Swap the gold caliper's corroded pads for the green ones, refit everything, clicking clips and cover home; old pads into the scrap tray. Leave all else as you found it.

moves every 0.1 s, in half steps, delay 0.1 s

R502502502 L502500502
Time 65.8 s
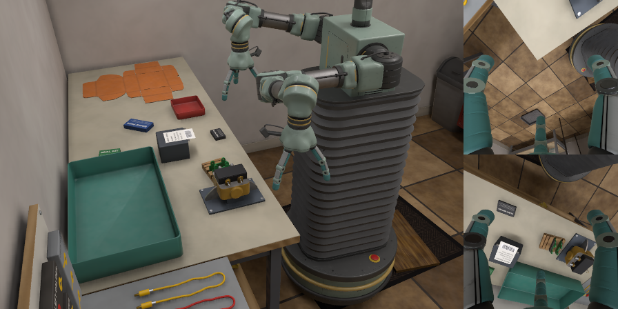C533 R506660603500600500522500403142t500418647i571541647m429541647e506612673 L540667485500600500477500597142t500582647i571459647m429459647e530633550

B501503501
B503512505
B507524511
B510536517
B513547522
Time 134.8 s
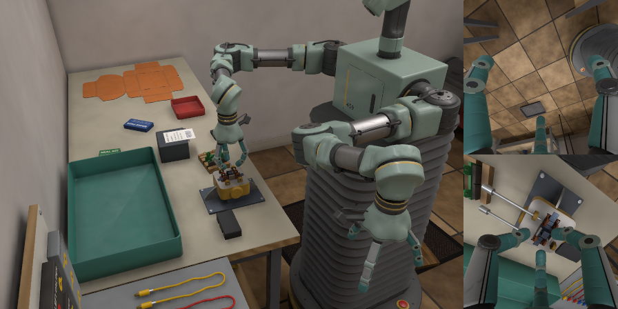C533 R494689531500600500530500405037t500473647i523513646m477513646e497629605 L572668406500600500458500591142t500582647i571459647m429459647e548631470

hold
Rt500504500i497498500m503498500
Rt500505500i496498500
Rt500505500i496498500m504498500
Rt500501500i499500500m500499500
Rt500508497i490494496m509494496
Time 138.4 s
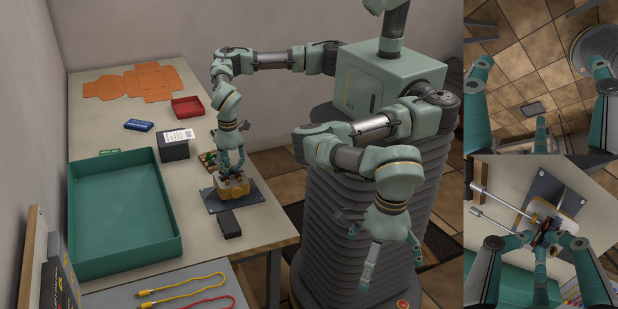C533 R494692531500600499530499405018t500479646i513507647m486508648e497631605 L572668406500600500458500591142t500582647i571459647m429459647e548631470

R502464504
R502470504
R502480504
hold
hold
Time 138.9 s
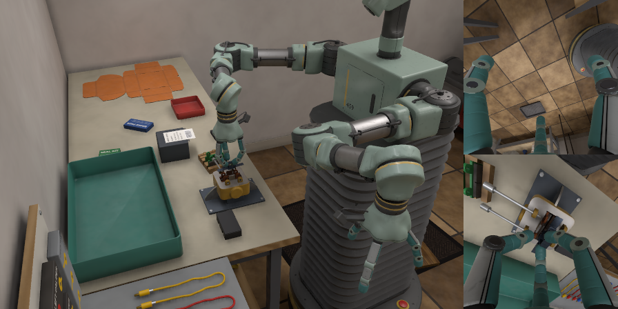C533 R494687531500600499530499405018t500479646i513507647m486508648e497627605 L572668406500600500458500591142t500582647i571459647m429459647e548631470

hold
R516500484
R533500462
R556500432500500502500
R571500412
R581502399500500504500
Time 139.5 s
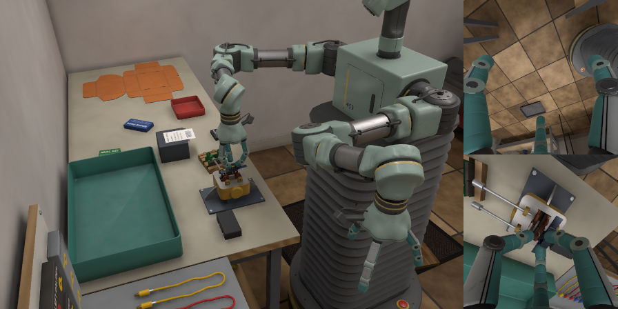C533 R499686524500600500530500405018t500479646i513507647m486508648e497628596 L572668406500600500458500591142t500582647i571459647m429459647e548631469

R583508395498500504500
R578530405
R568558417
R551590442498500502500
R535610462
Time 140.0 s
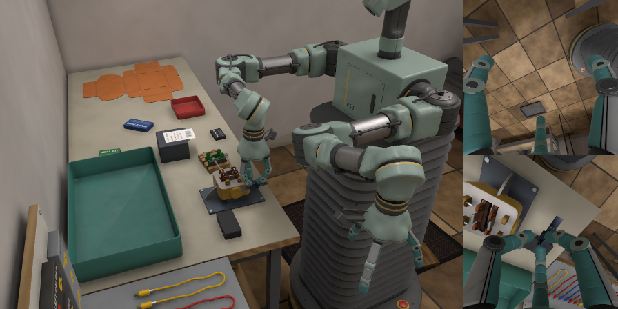C533 R514692504498600499530500405018t500479646i513507647m486508648e500633575 L572668406500600500458500591142t500582647i571459647m429459647e548631470

R523608479
R516598488
R511576491
R506560497
R504544498
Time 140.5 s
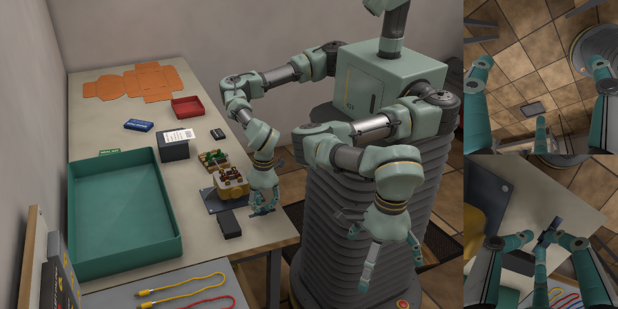C533 R518712499497600499530500405018t500479646i513507647m486508648e503646570 L572668406500600500458500591142t500582647i571459647m429459647e548631470

R504534502
hold
R502510504
hold
hold
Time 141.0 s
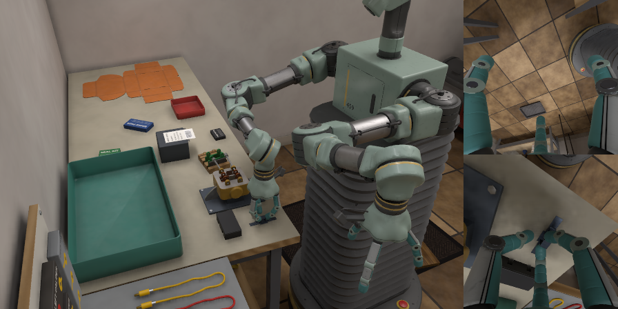C533 R518717498497600498530499405018t500479646i514507647m486508647e504649570 L572668406500600500458500591142t500582647i571459647m429459647e548631470

Ri500501500m500500499
Ri500501500m500500499
Rt500499500m499500500
Rt500497500i501501500m498501501
Ri502501500m498502501
Rt500501500m498502500
Ri502501500
Ri502501500
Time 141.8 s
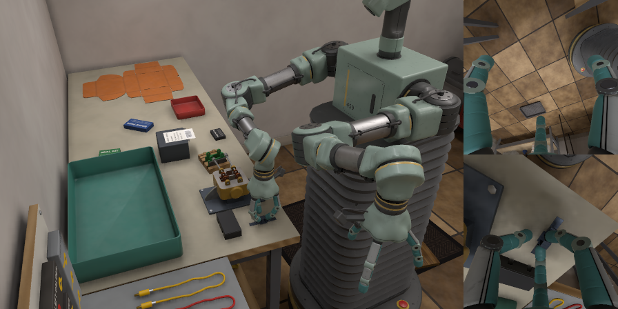C533 R518717498497600498530499405023t500478646i515509647m484509648e504649570 L572668406500600500458500591142t500582647i571459647m429459647e548631470

R504498504i502501500
R504482504
R504464504
R502454502i502501500m497502500
R502460502t500499500
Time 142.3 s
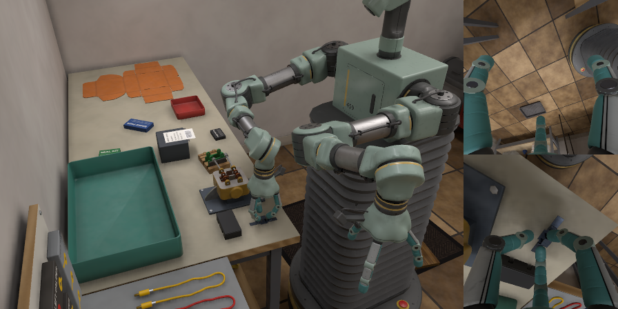C533 R518714499497600498530499405024t500479646i517510647m483510647e503647570 L572668406500600500458500591142t500582647i571459647m429459647e548631470

R502474502m498501499
Rm500500499
hold
hold
R499474508500484500500t500503500i496498500m504498500
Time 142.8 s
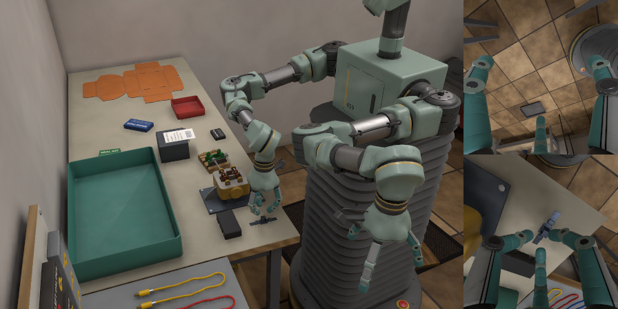C533 R518710498497600498530499405027t500478646i519511647m481511647e503645570 L572668406500600500458500591142t500582647i571459647m429459647e548631470

R496448514502464502500t500504500
R489418525502430502500t500504500i495497500m504498500
R486408535504402500500t500504500i496498500m504498500
R479418542504380500500t500503499i495497498m505497498
R476438546504368500500t500513494i483490490m517490490
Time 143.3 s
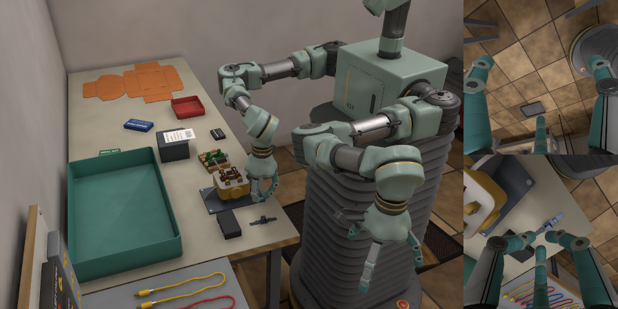C533 R515696502497600499571501429015t500484646i513507646m487508646e500631575 L572668406500600500458500591142t500582647i571459647m429459647e548631470

R476462550504364500500t500503499i495497498m504497498
R474476549504362500500t500508497i489494494m510494494
R474488551504360500500t500495503i504503503m496503503
R474492551504360500500i506505504m494504504
R474498551504360500500
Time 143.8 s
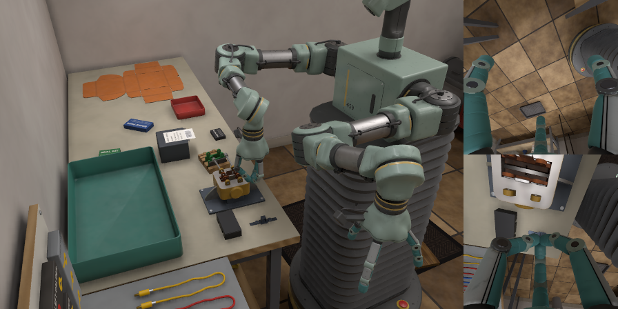C533 R510690512498600499598502517006t500487645i509505645m491505645e499620584 L572668406500600500458500591142t500582647i571459647m429459647e548631470

R474500551504360500500i504503502
R474500551502360500500i502501500
R474500551502360498500
R474500549502364500500
R476500548502370500500
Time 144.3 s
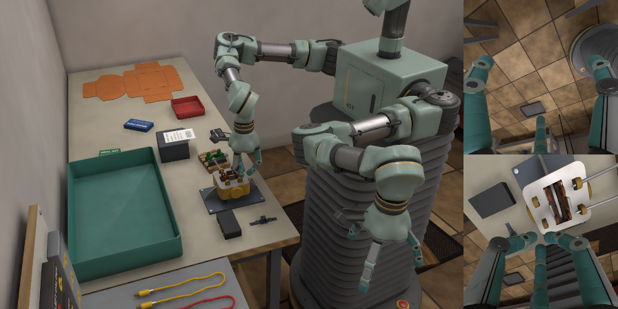C533 R504690522499600500541501591013t500485646i512508646m487507647e499614594 L572668406500600500458500591142t500582647i571459647m429459647e548631470

R481500542500384500500
R484500536500400500500
R487500529500424500500
R491500521502446500500
R494502513502468500500
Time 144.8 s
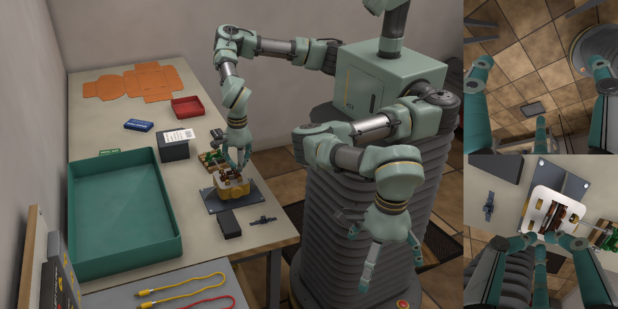C533 R500690528500600499476501597013t500485646i513508646m487507647e499612600 L572668406500600500458500591142t500582647i571459647m429459647e548631470

R499502508
hold
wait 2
R502510504
R502522502
R502534502
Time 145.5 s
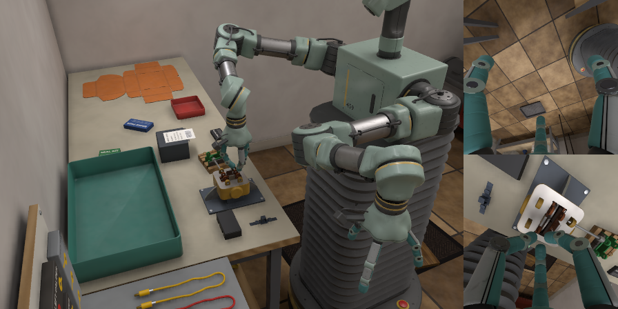C533 R500691529500600500470500595013t500485646i513508646m487507647e499612600 L572668406500600500458500591142t500582647i571459647m429459647e548631470

R500536502
R500534502
R500528502
hold
Rt500499501
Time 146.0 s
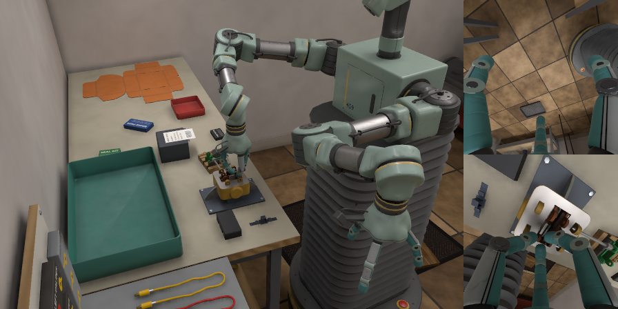C533 R500697528500600500470500595012t500487645i513508646m487507647e498616599 L572668406500600500458500591142t500582647i571459647m429459647e548631470

Rt500497502
hold
Rt500496502
Rt500495502
Rt500502502i496497500m505498500
Rt500502501
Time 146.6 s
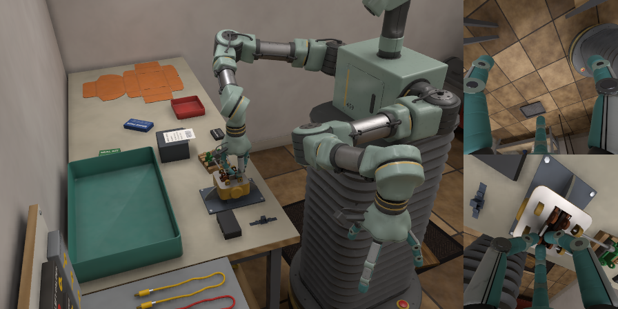C533 R500697528500600500470500595011t500488645i513508646m487507647e498616599 L572668406500600500458500591142t500582647i571459647m429459647e548631469

Rt500499501m505497500
Rt500499500i499500500m502499499
Rt500514493i483490489m518489488
Rt500526483i469482473m531481472
Rt500535473i463478459m537477459
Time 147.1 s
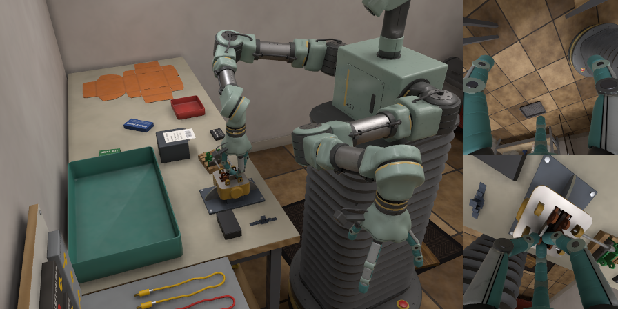C533 R500698528500600500470500595001t500490646i507505645m495505645e498616598 L572668406500600500458500591142t500582647i571459647m429459647e548631469

Ri465479461
R503500504t500532474i467479463m531479464
R503502504
hold
R502504504t500531475
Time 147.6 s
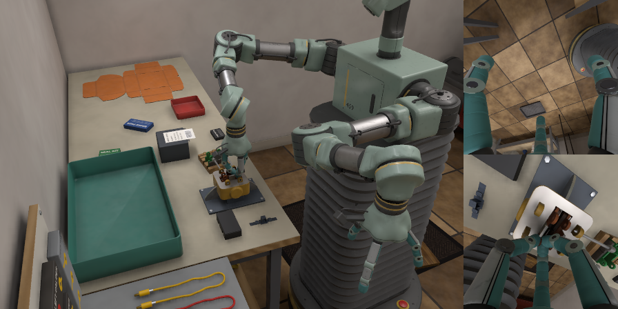C533 R500698528500600500470500595000t500493645i504505644m499505643e498616598 L572668406500600500458500591142t500582647i571459647m429459647e548631470

hold
hold
hold
hold
R502498504
R501494508
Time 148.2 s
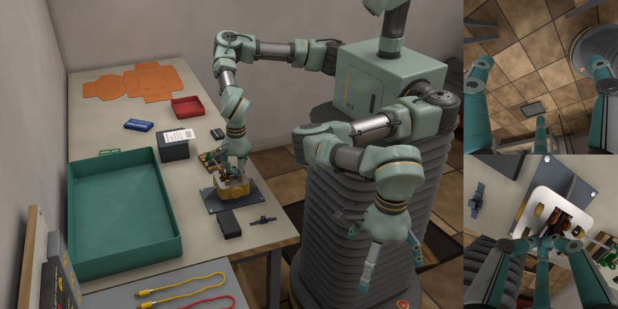C533 R500698528500600500470500595000t500493645i504505644m499505643e498617598 L572668406500600500458500591142t500582647i571459647m429459647e548631470

R501486510
R501476510
R501468512
R501462512
R501458512500500498500
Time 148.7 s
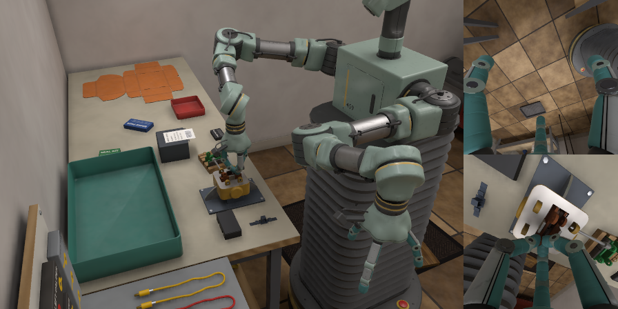C533 R499694529500600500470500595000t500493645i504505644m499504643e499614600 L572668406500600500458500591142t500582647i571459647m429459647e548631470

R501456512
R499452512
R501444508
R502442504
R502450502
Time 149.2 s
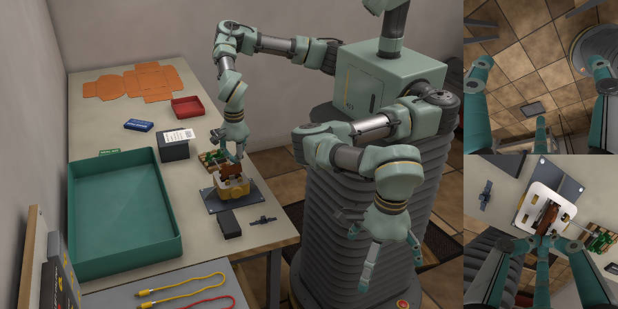C533 R499684531501600500470500595000t500494644i504505644m499505643e500608603 L572668406500600500458500591142t500582647i571459647m429459647e548631470

R502464504
R502480504
hold
hold
hold
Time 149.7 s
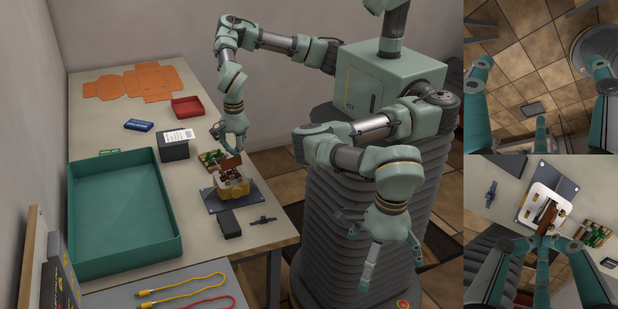C533 R499679531501600500470500595000t500494644i504505644m499505643e501605603 L572668406500600500458500591142t500582647i571459647m429459647e548631470

R495500528500508504500
R487500557499516508500
R475500594497528512500
R468500617496534514500
R464500633494540515500
R463500639494542515500
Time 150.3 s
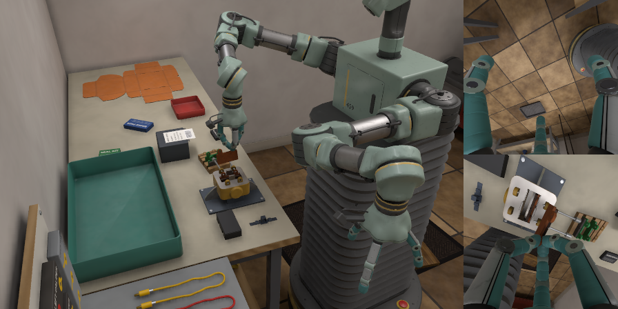C533 R495679544495600499484500599000t500494644i504505644m499505643e503605620 L572668406500600500458500591142t500582647i571459647m429459647e548631470

R461500640494544517500
R461500638494544517500
R461500640492544517500
R461500640492544515500
R461500642490544515500
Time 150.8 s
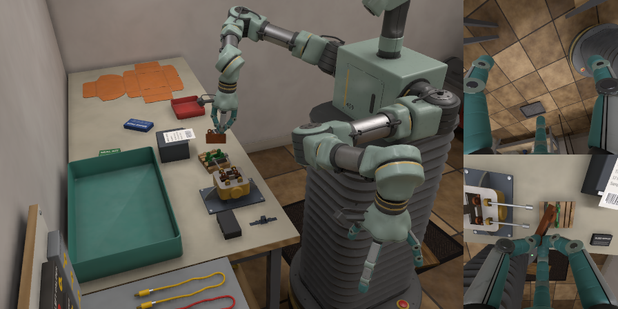C533 R486679572482598497514505599000t500494644i504505644m499505643e514610648 L572668406500600500458500591142t500582647i571459647m429459647e548631469

R461500640490542515500
R461500640488542517500e561534580
R461500640488542517500
R459500640486542516500
R459500640484542516500
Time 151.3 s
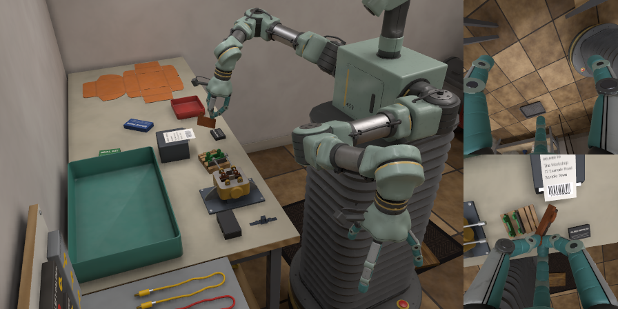C533 R478679599471596496542516589000t500494644i504505644m499505643e531621670 L572668406500600500458500591142t500582647i571459647m429459647e548631469

R461500642484542514500
R461500642484542516500
R461498640482540516500
R461500640482540516500
R461500640480540516500
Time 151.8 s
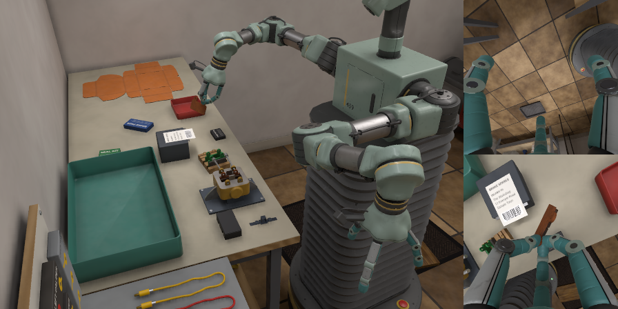C533 R469679627460591495563532571000t500494644i504505644m499505643e548633681 L572668406500600500458500591142t500582647i571459647m429459647e548631469

R461502640478540514500e537530514
R461502640478540516500e527530509
R461500640476538515500
R461502640476538515500
R461508638476536515500
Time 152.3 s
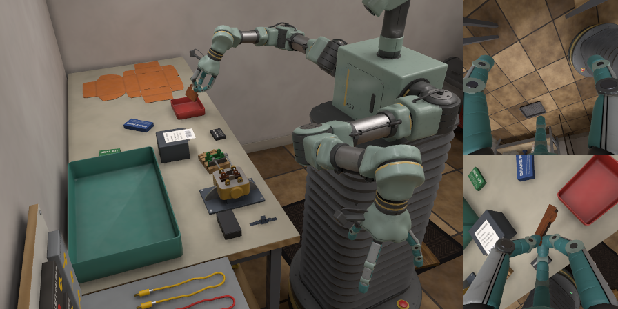C533 R460679655449586493575548546000t500494644i504505644m499505643e558642685 L572668406500600500458500591142t500582647i571459647m429459647e548631469

R465528627478534514500e496510498
R469550611480530512500
R478570582485522508500
R485576555489516507500
R494566532
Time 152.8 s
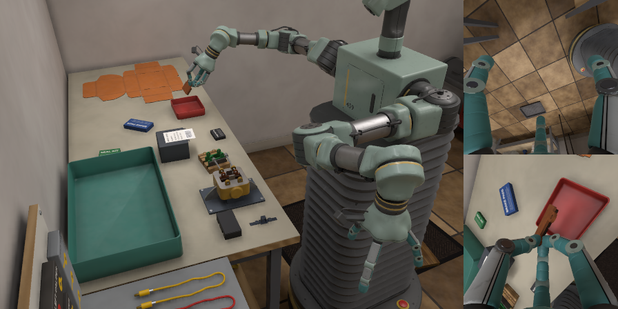C533 R453687677441581493578559522000t500494644i504505644m499505643e560645685 L572668406500600500458500591142t500582647i571459647m429459647e548632469

R498550518496506503500
R501530510498502502500e486486496
R501514506e482480498
hold
hold
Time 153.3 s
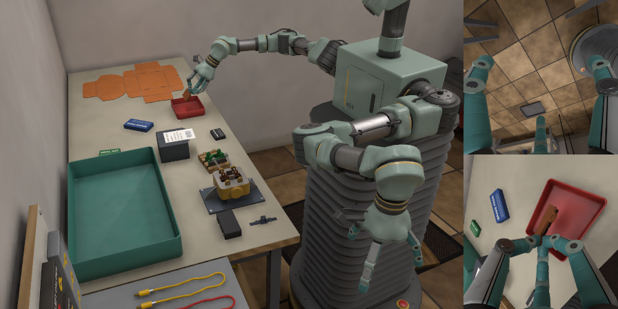C533 R453695680440580493578560518000t500494644i504505644m499505643e560645685 L572668406500600500458500591142t500582647i571459647m429459647e548632469

hold
hold
R500520502
R500538502e474476495
R500556502e473474493
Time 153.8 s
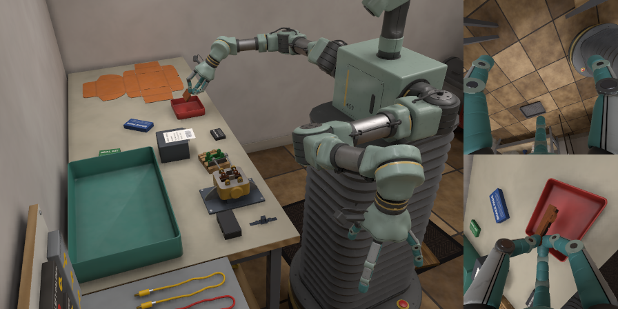C533 R452697680440580493578560518000t500494644i504505644m499505643e560645685 L572668406500600500458500591142t500582647i571459647m429459647e548631469

R500558502500498500500e469468492
R500552502e469474490
R502544502e465472492
R502536504
R502528504
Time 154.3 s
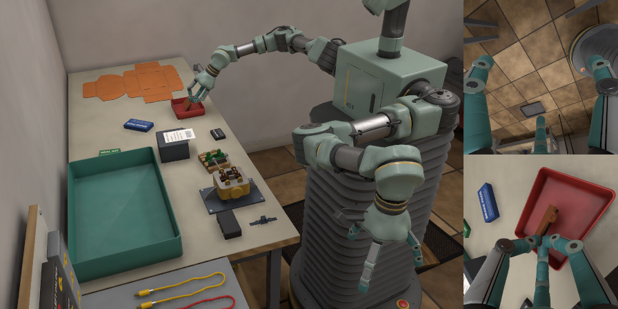C533 R452707680440580492578560518000t500494644i504505644m499505643e557641685 L572668406500600500458500591142t500582647i571459647m429459647e548632469

R500518504
hold
hold
hold
Rt500524483i473482474m525482475
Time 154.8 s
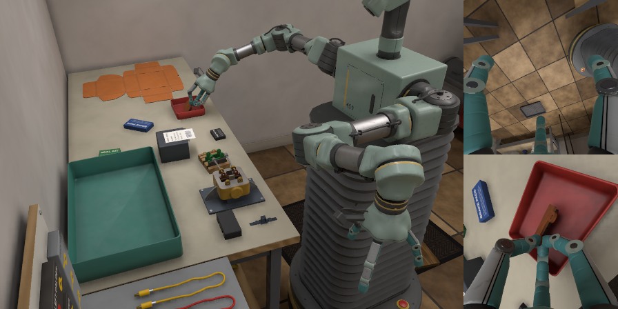C533 R452710680440580492578560518000t500494644i504505644m499505643e556640684 L572668406500600500458500591142t500582647i571459647m429459647e548631469

Rt500509495i489493493m510493493
Rt500499500i501500500m499500500
Rt500498500i502501500m498501500
R502502504t500498500i503501500m497501500
Rt500497499i500501498m498501499
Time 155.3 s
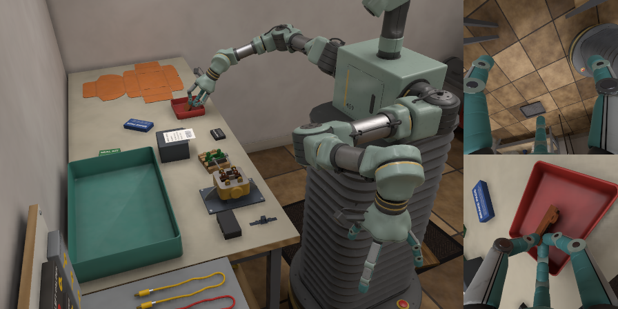C533 R452710680440580492578560519004t500490645i509507646m496507644e556640684 L572668406500600500458500591142t500582647i571459647m429459647e548631469

Rt500491500i506503499m490503501
Rt500489501i507503501m489503503
Rt500493502m490502503
Ri504501502m494501502
Rm496500501
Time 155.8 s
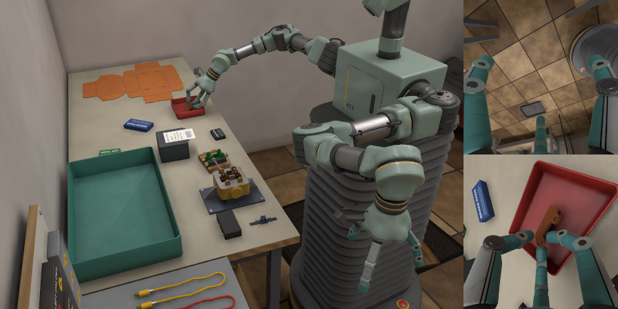C533 R452710680440580492578560519023t500479647i516510646m484510646e556640684 L572668406500600500458500591142t500582647i571459647m429459647e548632469

Ri502500500
R502498504
R513484506
R525466507e517492508
R534448506e531494512
